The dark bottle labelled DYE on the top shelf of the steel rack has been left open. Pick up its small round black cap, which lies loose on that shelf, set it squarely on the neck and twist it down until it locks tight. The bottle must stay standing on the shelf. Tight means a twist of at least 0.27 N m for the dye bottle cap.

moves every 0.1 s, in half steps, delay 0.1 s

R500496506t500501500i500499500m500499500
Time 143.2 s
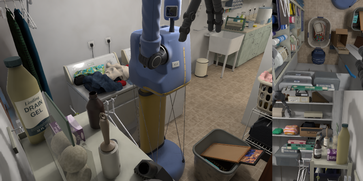C530 R553539418500600500577500563152t500408677i515590678m485590678e521482527

R493498499500490500500t500509500i500491500m500491500e499504486
R479502490498474499500t500512500i500488500m500488500e506506484
R465504479498456499500t500511500i500489500m500489500e502508476
R452508467499438502500t500509499i500490499m500490499e493512465
R440510460499428502500t500507500i500489500m500489500e489514457
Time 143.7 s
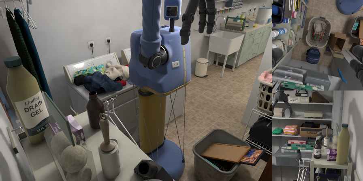C530 R548540414501600500559500581134t500421677i515578679m485577679e521483526

R437510457499422502500t500506500i500489500m500489500e486516454
R437508457499420502500t500506500i500489500m500489500e483516455
R440508460499420502500t500507500i500489500m500489500e483518455
R440508460499420502500t500507500i500489500m500489500e482520453
R438510459499418502500t500508500i500489500m500489500e479522451
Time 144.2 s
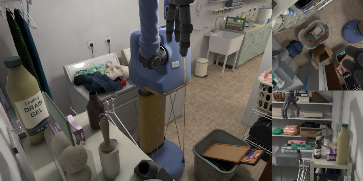C530 R530544401500600501488499599107t500431677i515561678m485561678e515486516

R437510457497420500500t500508500i500488500m500488500e476524448
R437510457497420500500t500509500i500488500m500488500e474528447
R437512457499418502500t500509500i500488500m500488500e464532444
R437512457499418502500t500509500i500495500m500495500
R434514455499412502500t500509500i500495500m500495500
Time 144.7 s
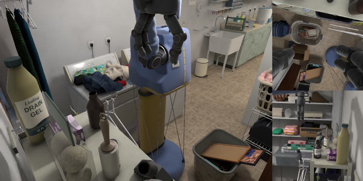C530 R513547388500600501422500562078t500443677i515544678m485544678e506492505

R430520452499412502500t500510500
R434522455497416500500t500501500
R440522460497418500500t500510498i500490498m500490498e442560438
R444526464499418502500t500505500i500499500m500499500e461554444
R447534466499418502500t500505500i500501500m500501500e471552444
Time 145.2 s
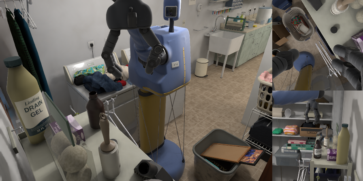C530 R494554375501600500401501485060t500455676i515537678m485537678e485506489

R456540471499426502500e487546450
R465548476499438502500e510532456
R473550483499446502500e548512467
R482546490499468502500e583494476
R493542496e589496478
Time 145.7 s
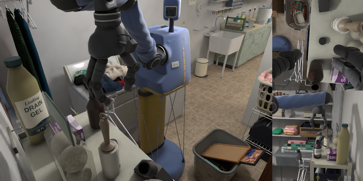C530 R483568367501600501427501432061t500457677i515540678m485540678e487513480

R494542500e576504475
R490548499499500502500e567512473
R490556499e565512476
R493554499e555510481
R496542502e537508487
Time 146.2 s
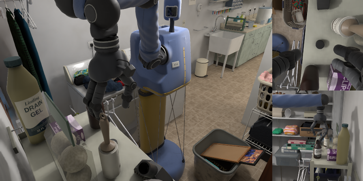C530 R481582365500600501428501430061t500457677i515540678m485540678e510510477

R499526504e519506493
R500514506e506508492
R500504506e498510490
Re493510489
hold
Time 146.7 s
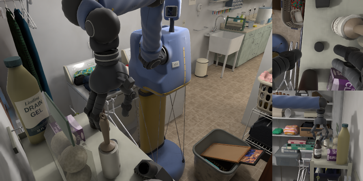C530 R481588365500600500428500430061t500457677i515540678m485540678e518510477

hold
hold
hold
R502496507
R501496508
R499494510
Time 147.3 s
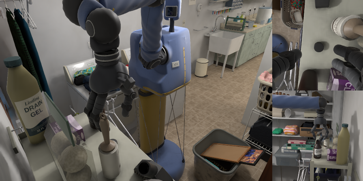C530 R481588365500600500428500431061t500457677i515540678m485540678e518509477

R501494508
hold
hold
R500500506t500501500i500499500m500499500
R495514509t500505500i500495500m500495500e496510492
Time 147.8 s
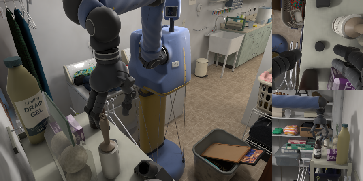C530 R481587365500600500428500431061t500457677i515540678m485540678e518509477

R490530512e506510492
R487546515t500505500i500495500m500495500e520516483
R484556516t500505500i500495500m500495500e530526473
R488564511t500505500i500495500m500495500e533532467
R494564508t500504499i500497499m500497499
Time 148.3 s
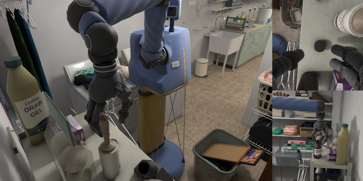C530 R479596367500600500428501431051t500462677i515536678m485536678e525510476

R498554506t500512497i500491498m500491498
R499540504t500505499i500497500m500497500
R500528506t500509498i500493499m500493499
R500518506t500495501i500504501m500504501
R500510506t500495502
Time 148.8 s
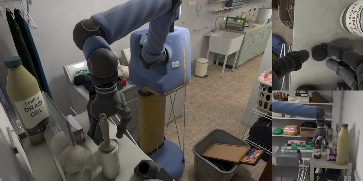C530 R478611368500600500428501431033t500472675i515528677m485528677e533516471

R500504506
R500500506t500497501
hold
hold
Rt500505500i500496500m500496500
hold
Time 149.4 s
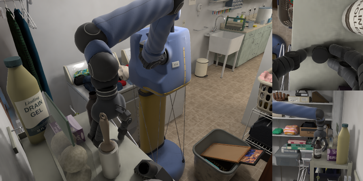C530 R477614368500600500428500431041t500467677i515531678m485531678e534517470

Rt500505500i500496500m500496500
Rt500505500i500496500m500496500
Rt500505500i500496500m500496500
Rt500505500i500496500m500496500
Rt500505500i500496500m500496500
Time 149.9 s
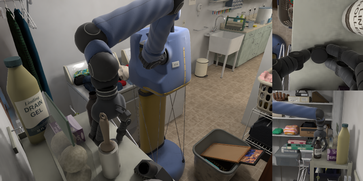C530 R478614368500600500428500431027t500475677i515525678m485525678e534517470

Rt500501499i500501500m500501500
R500498503t500511496i500493498m500493498
Rt500522490i500484494m500484494
Rt500529486i500477491m500477491
Rt500527487
Ri500477492m500477492
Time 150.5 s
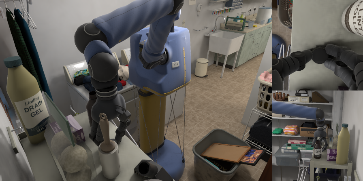C530 R477614368500600500428500431022t500479676i515524677m485524677e534517470

Rt500526488
hold
hold
R500480506
R499460507
R498438509
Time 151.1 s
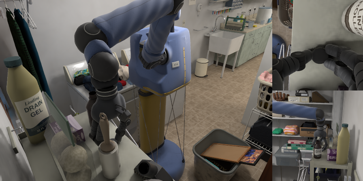C530 R478613368500600500428500431021t500479675i515523677m485523678e534516470

R498424512e448478519
R497408513e434474526
R496402515e426476526
R493400515e417478527
R489402519e413480529
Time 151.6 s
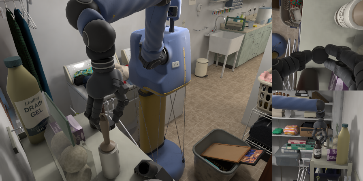C530 R477592370500600500428500431021t500479675i515523677m485523678e523508479

R483410533e422480534
R475422549
R463446569e466474544
R456470581e494472545
R459486577500500500500e508482530
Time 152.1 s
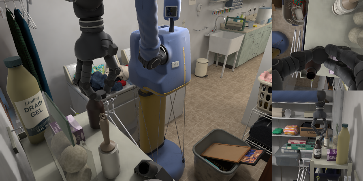C530 R471572378500600500428500430021t500479675i515523677m485523678e511498493

R465496564e511492515
R471500547
R479500535
R485500524
R493498518
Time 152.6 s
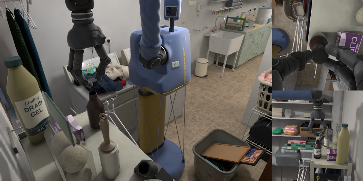C530 R461570395501600499428500430021t500479675i515523677m485523678e516494500

R498496512
hold
Rt500525489i500477491m500477491
hold
hold
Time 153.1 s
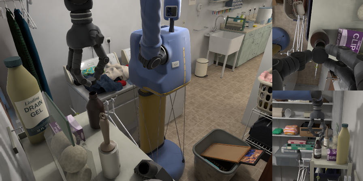C530 R460570397500600500428500430021t500479675i515523677m485523678e517493501

hold
hold
R502498504
hold
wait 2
R499514502
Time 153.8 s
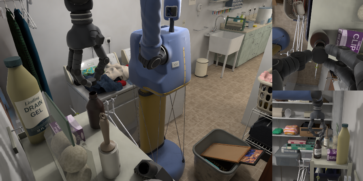C530 R461570396500600500428500430021t500479675i515523677m485523677e517493501

R498530499
R500534500500496500500
R500528503500490500500
R500518506499478502500e508514475
R499508507499464502500e497508487
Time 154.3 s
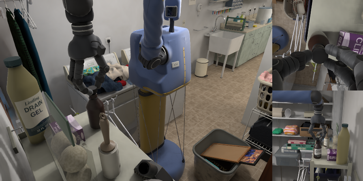C530 R460578395501600500432500426021t500479675i515523677m485523677e522496496

R498502509499452502500e494510482
R498502506500446500500e493512481
R499504504502442501500e490510481
R499502504502444501500
R499502504500454500500e493510484
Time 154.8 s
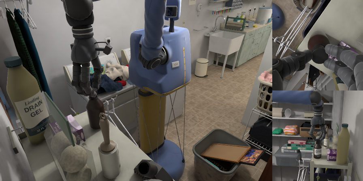C530 R460580396500600500474500403021t500479675i515523677m485523677e525497494

R500502506500468500500e487504494
R500498506500484500500
hold
hold
R500498506500500500500
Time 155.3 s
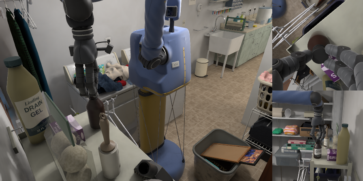C530 R460581396500600500494500400021t500479676i515523677m485523677e525498494

hold
hold
R499502504
R499508504499502502500
R502510504500516500500
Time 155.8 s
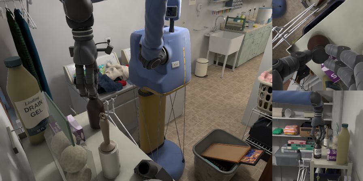C530 R459582396500600500494500400021t500479676i515523677m485523677e525498493

R502510504500536500500
R499514504498564499500e479494509
R503516503498588499500e475488518
R500516503501600498500e473488519
R502516501501602498500t500527487i500480493m500480493e473490517
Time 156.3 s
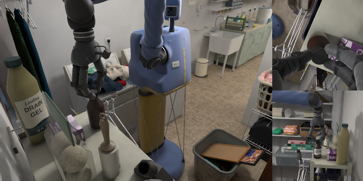C530 R460582396500600499444500417021t500479676i515522677m485522677e524495498

R502516501498602499500e475492518
R499516502498600499500e475492518
R499516502500600500500e473492514
R499516502501600498500e473494511
R499516502498602499500e471496512
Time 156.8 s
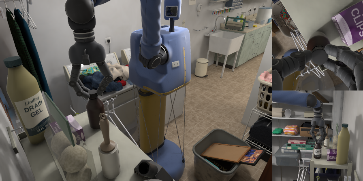C530 R461582395500600500400500497021t500479675i515522677m485523677e517491506

R497516500498602499500
R497516503498600499500
R497516503498600499500
R497516503500600497500
R496516505500602497500
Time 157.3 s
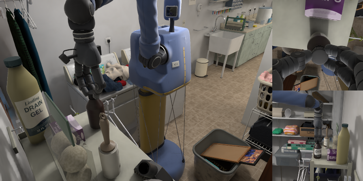C530 R460583394500600500439500580021t500479675i515522677m485523677e510488512

R495516503500602500500
R496516505500602500500
R498518506498598499500
R495520506498596499500e478504495
R496522507500596500500e492506488
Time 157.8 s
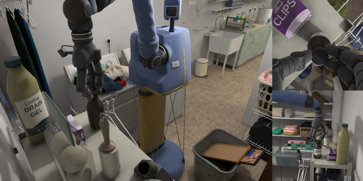C530 R460583394500600500528500596021t500479675i515522676m485522677e502488515

R498526506500596500500e495506488
R498530506498596499500e495506488
R496532507498596499500e495506488
R496534507500588500500e495508488
R498536506501578498500e496508486
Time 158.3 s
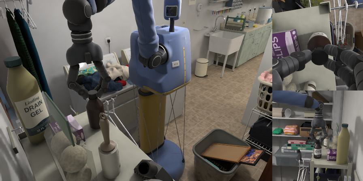C530 R459583395500600499592500538020t500479675i515522676m485522676e502488516

R499538504501566498500e496506486
R500538506500556500500e497506487
R500536506502548501500e500506487
R499536504503538500500e500508484
R500536503503524500500
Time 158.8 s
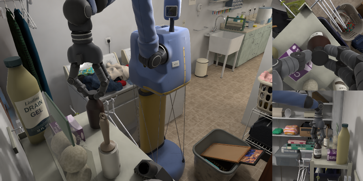C530 R459584395500600499599499486020t500479675i515521675m485523676e501488516

R499536502502512501500
hold
hold
R500526503502498501500
R500518503502494501500
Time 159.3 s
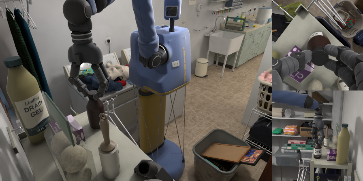C530 R459584395501600499598499479020t500479675i515522675m485523676e501488516

R500512503502494501500
R499508504t500520492i500485496m500484496
R500506506t500507498i500494499m500494499
R500508506t500499500i500500499m500501500
Rt500498500i500502500m500502500
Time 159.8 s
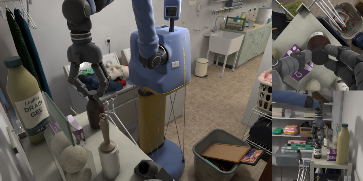C530 R459583395501600499599499484022t500478675i515522676m485523677e502488517

R499508504502500501500t500497500i500503500m500503500
Rm500503500
R500500506i500502500
Rm500501500
R502492510t500495500i500504500m500502500
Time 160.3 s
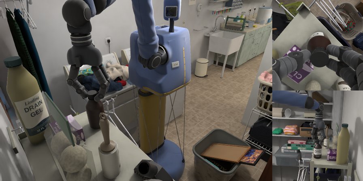C530 R459585395500600500599500484029t500475675i515526676m485527677e503488516

R502482507t500485501i500516502m500512501
R502470504t500479501i500522502m500518501
R500452503i500516501m500516501
R502434504t500490500i500508500e506502492
R512418510i500502500m500504500e514500496
